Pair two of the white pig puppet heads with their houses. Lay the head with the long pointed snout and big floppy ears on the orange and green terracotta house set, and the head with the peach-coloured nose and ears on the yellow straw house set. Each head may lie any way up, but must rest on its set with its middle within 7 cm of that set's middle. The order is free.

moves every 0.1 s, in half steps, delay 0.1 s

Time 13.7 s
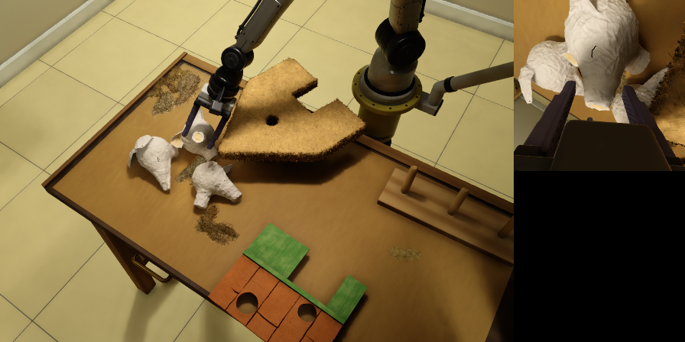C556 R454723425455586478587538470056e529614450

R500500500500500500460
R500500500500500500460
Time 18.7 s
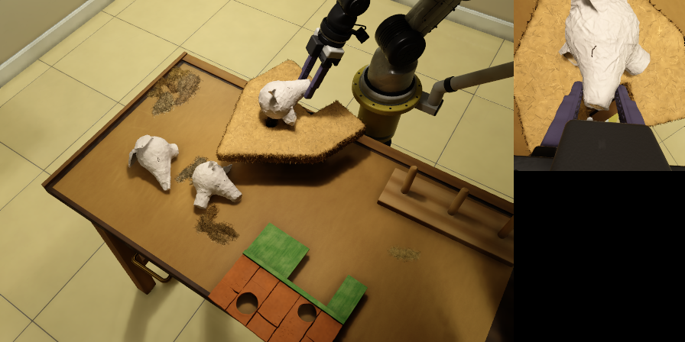C556 R519703446465593489470500596038e595597467

R500500500
hold
R500504500
R500510500
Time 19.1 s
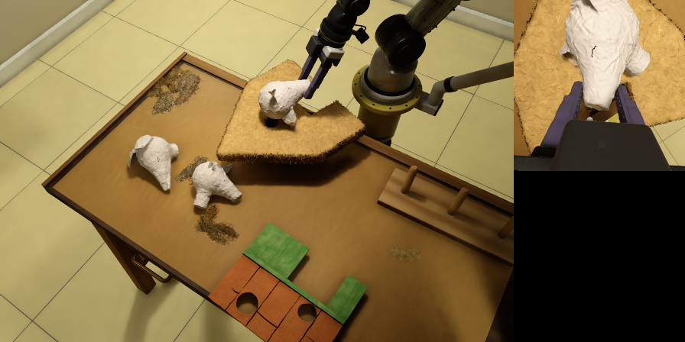C556 R519703446465593489471500596038e595597467

R500512500e498508499
R500510500e500510500
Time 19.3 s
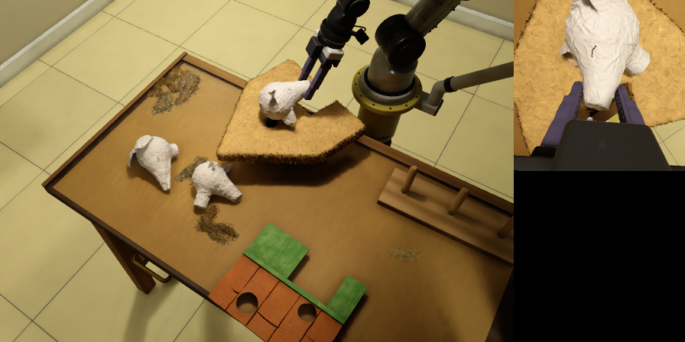C556 R519704446465593489471500596038e594597466

R500510500e498508499
R500510500e497506500
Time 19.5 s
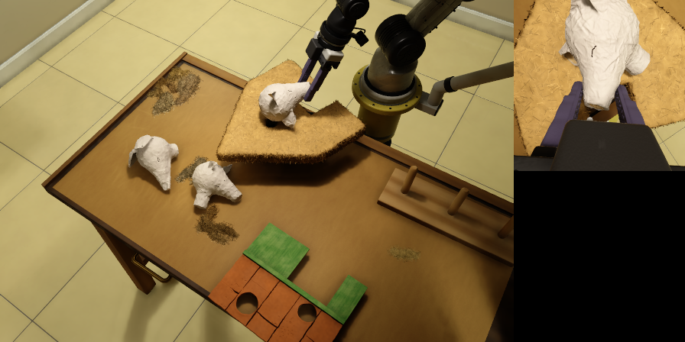C556 R519705446465593489471500596038e594598466

hold
hold
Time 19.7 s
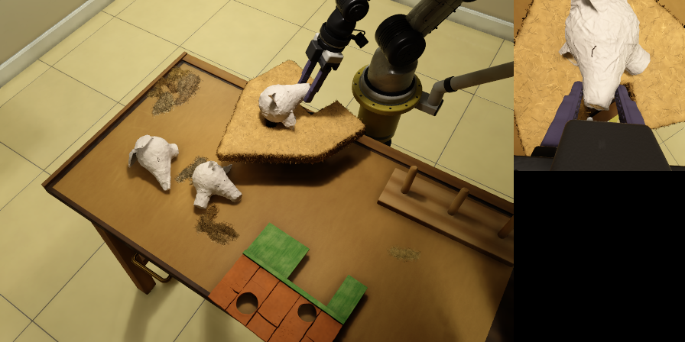C556 R519706446464593489471500596038e594599466

R501502498500500500515
hold
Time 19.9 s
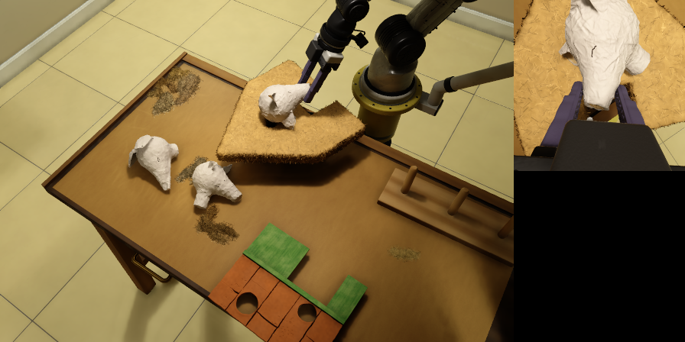C556 R519706446464593490471500596038e594599466

hold
hold
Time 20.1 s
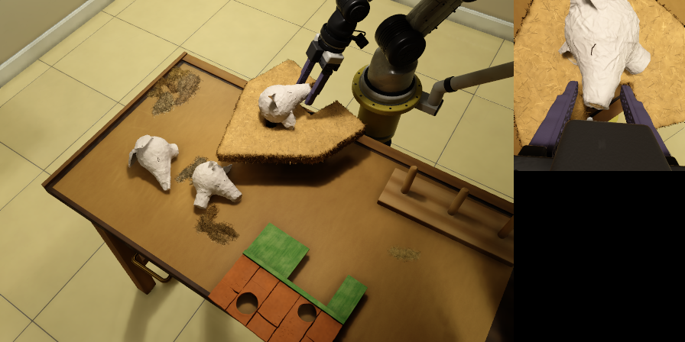C556 R519706446464593490471499596053e594599467

hold
hold
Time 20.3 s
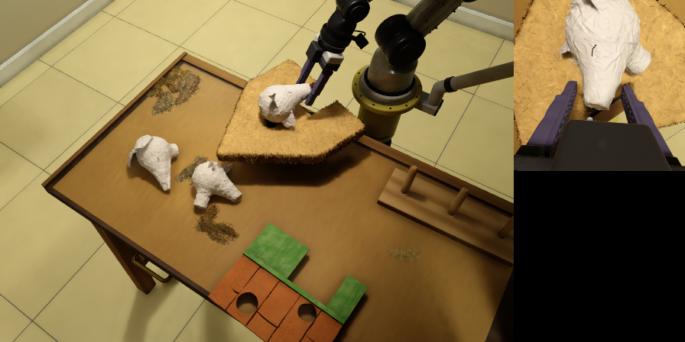C556 R519706446464593490471500596053e594599466

hold
hold
